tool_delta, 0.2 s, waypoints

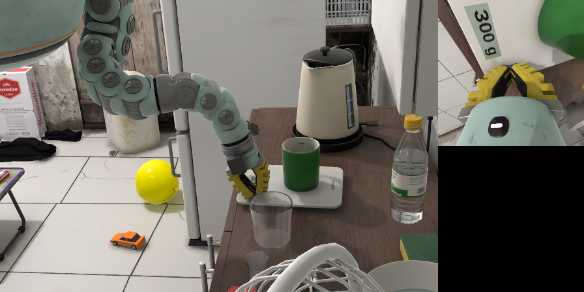R 29 653 1102, 29 95 -8, 93 -30 -20, 0. Camera 687, -3 44 90, 100 7 0

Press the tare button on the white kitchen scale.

R500500495500500500500
